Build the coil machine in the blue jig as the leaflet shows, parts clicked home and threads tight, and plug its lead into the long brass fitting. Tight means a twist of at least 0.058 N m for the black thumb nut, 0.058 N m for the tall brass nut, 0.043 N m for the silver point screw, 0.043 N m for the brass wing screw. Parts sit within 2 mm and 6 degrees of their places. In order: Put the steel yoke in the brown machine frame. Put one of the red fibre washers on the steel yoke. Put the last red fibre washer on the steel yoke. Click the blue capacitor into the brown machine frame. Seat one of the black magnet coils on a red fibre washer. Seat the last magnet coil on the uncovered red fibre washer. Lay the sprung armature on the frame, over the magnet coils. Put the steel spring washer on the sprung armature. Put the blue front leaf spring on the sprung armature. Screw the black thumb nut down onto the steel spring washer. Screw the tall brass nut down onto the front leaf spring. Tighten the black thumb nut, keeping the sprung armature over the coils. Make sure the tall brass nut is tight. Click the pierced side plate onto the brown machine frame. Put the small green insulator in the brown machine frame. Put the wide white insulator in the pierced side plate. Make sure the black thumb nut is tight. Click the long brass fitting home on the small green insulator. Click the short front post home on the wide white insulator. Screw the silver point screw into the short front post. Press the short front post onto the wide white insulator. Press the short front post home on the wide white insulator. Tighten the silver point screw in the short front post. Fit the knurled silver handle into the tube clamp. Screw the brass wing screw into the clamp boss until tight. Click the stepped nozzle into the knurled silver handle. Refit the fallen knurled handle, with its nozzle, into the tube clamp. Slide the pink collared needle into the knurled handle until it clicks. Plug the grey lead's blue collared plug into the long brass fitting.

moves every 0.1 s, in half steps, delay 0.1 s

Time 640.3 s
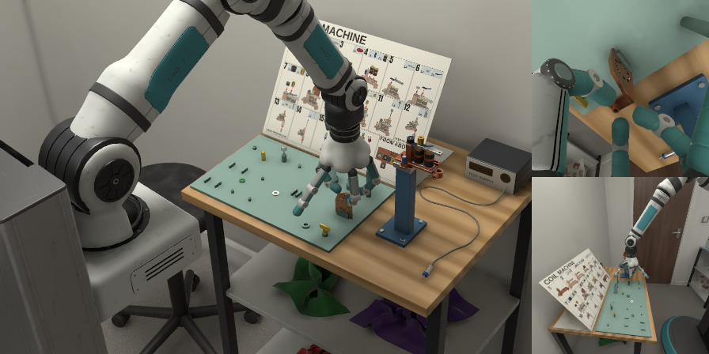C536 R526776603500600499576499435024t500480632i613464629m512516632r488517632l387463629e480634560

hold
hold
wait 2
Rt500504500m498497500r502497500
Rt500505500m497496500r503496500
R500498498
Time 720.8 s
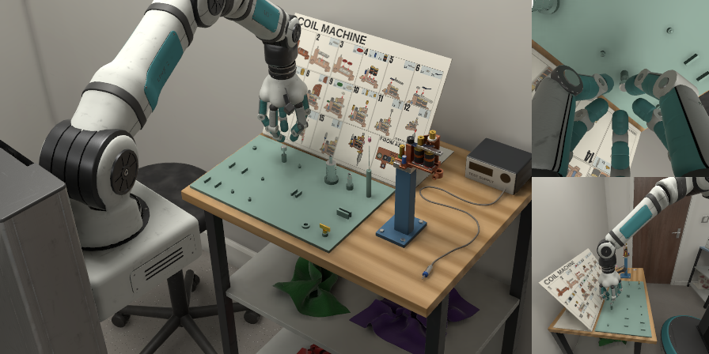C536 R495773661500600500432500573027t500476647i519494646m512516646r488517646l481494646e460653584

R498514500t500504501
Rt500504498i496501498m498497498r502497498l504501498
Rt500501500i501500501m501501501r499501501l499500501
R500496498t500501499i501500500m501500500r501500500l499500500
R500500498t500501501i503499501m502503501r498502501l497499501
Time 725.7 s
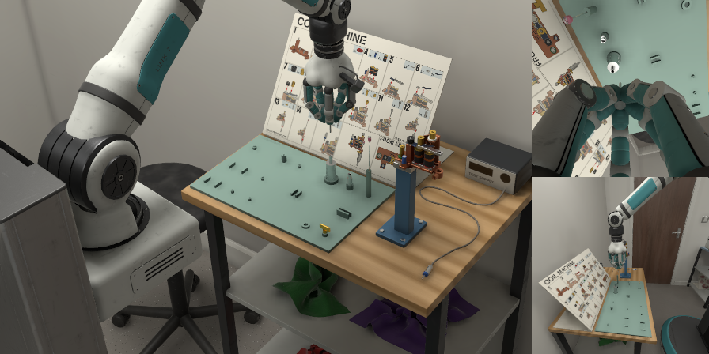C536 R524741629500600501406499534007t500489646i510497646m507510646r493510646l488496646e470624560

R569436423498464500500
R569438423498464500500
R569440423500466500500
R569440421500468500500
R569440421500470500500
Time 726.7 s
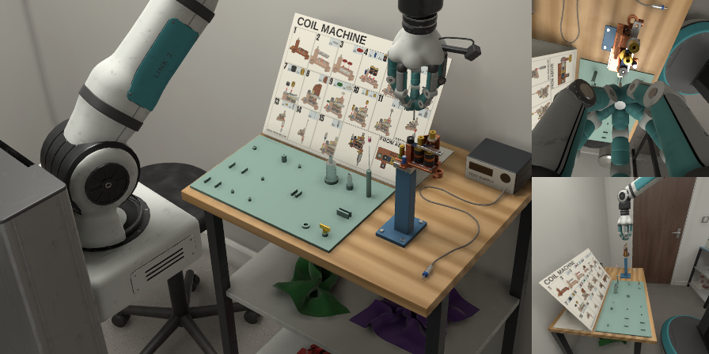C536 R560712589499600500402499480008t500489646i510497646m507510646r493510646l488496646e478617538

R519512477
R505514492500498500500
hold
hold
hold
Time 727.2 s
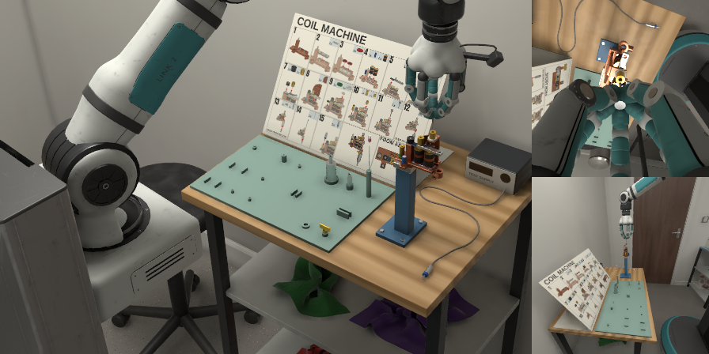C536 R565714585499600500403499476007t500489646i510497646m507509646r493510646l488496646e480618538

hold
hold
hold
R498500498
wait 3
R500502498
R502506498
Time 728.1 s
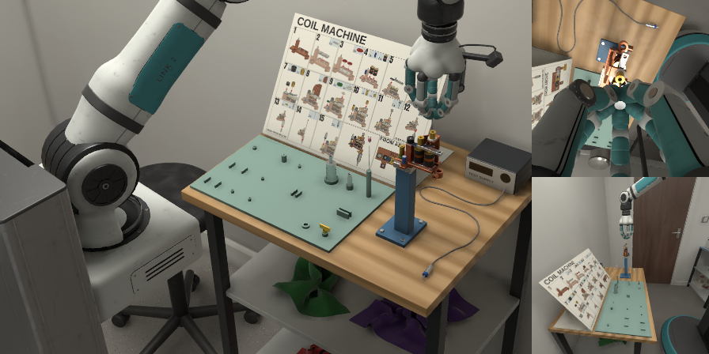C536 R564714585499600500403499476008t500489646i510497646m507510646r493510646l488496646e480618538

R502506498
R500502498
R498500498
R498502498
hold
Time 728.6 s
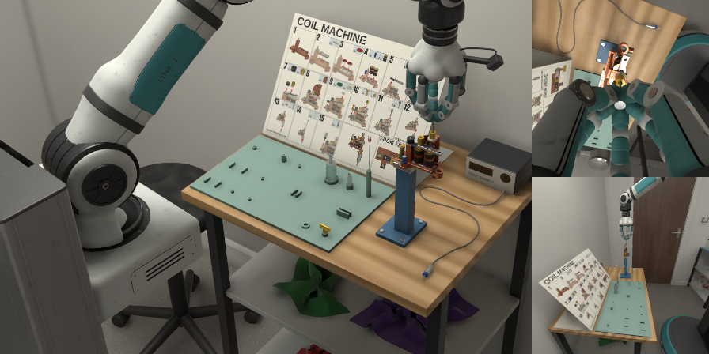C536 R565716585499600500403499476007t500489646i510497646m507509646r493510646l488496646e481619538

R498502498
hold
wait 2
R500500498
R500504498
R498506498
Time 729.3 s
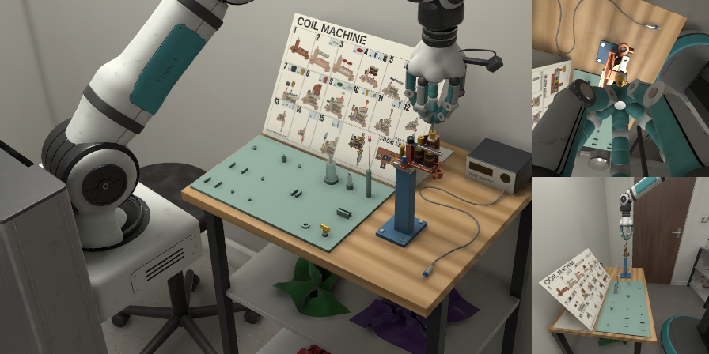C536 R565716585499600500403499476007t500489646i510497646m507509646r493510646l488496646e481619538

R498506498
R498506498
R498506498
hold
hold
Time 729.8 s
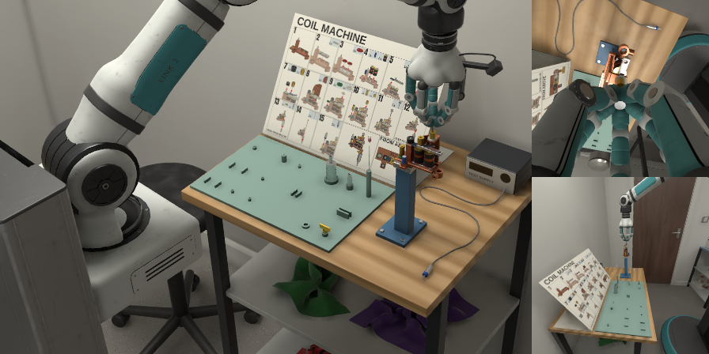C536 R565718585499600500403499476008t500489646i510497646m507510646r493510646l488496646e482619538

hold
R500502498
R500506498
R498508498
R498506498
R498506498
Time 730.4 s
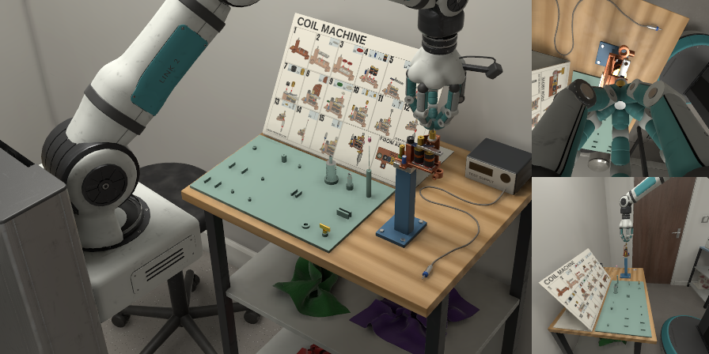C536 R565720585499600500403499476007t500489646i510497646m507509646r493510646l488496646e482620539

R500506498
R500506498
R498506498
hold
hold
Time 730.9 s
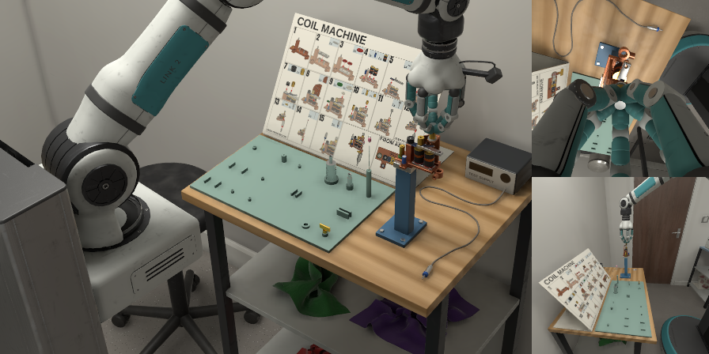C536 R565722584499600500403499476007t500489646i510497646m507509646r493510646l488496646e483620539

R498500500
R498502500
Rt500512492i482504488m490486489l515505490
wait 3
R496500498500508500500
R496500498500544500500
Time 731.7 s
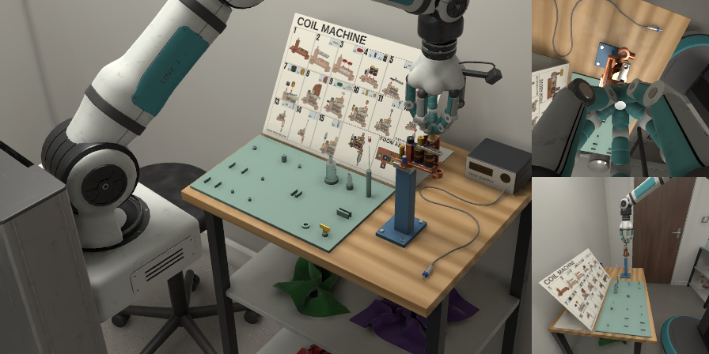C536 R565722584499600500403499477007t500489646i510496646m507509646r493510646l489496646e483620539

R498502500500582500500
R498500500500602500500
R498500500500606500500
R498500500500608500500
R498500500500608500500
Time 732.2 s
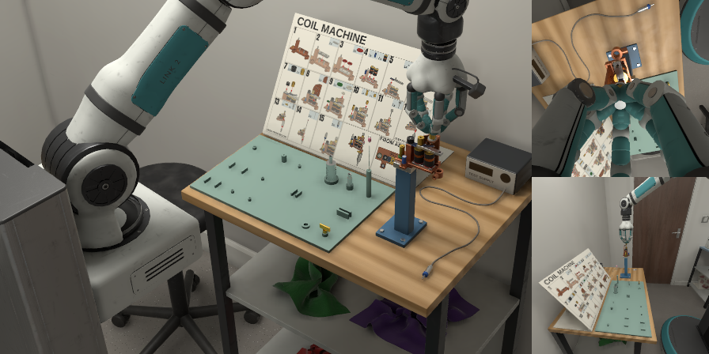C536 R565722584499600501415499552007t500489646i510496646m508509646r494510646l489496646e482620539

R498500500500608500500i482506488m489487490
R498500500500608500500
R498500500500608500500
R498500500500606500500
R498500500500606500500
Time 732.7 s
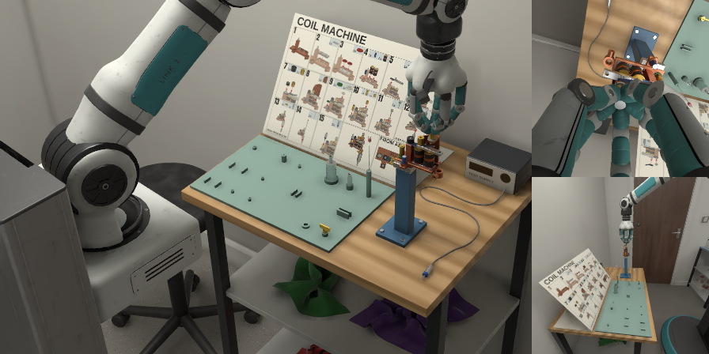C536 R565722584500600501497499600007t500489646i510496646m508509646r493510646l489496646e482620539

R498500498500608500500
R498500498500606500500
R498500498500606500500
R498500498500606500500
R500500498500606500500
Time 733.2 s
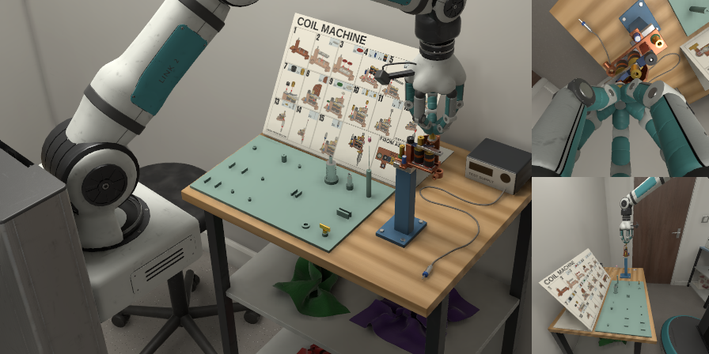C536 R565722585501600500581499558007t500489646i510496646m507509646r493510646l488496646e482620539

R500500498500606500500m488487490r510487490l515504491
R498500498500606500500
R498500498500606500500
R498500498500606500500
R498500498500606500500
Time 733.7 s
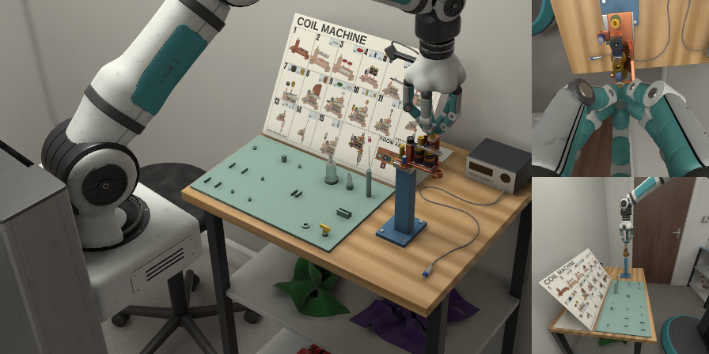C536 R565722585501600499597499474007t500489646i510497646m507509646r493510646l488496646e482620539

R498500498502606500500
R498500498502606500500
R498500498500606500500
R498500498500606500500
R498500498500606500500
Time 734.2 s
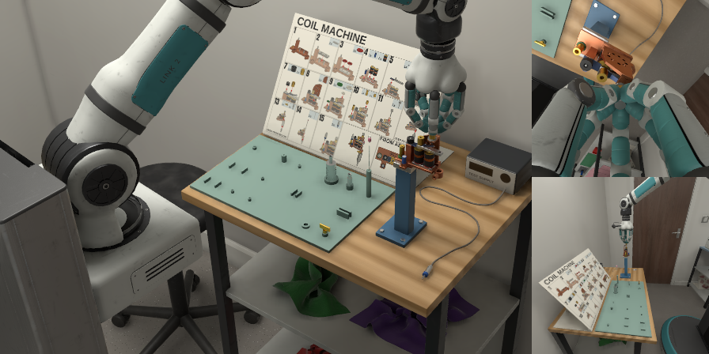C536 R565722585500600499533499405007t500489646i510497646m507509646r493510646l489496646e482620539

R498500498500606500500
R498500498500606500500
R498500498500606500500
R498500498500580500500
R498500498500536500500
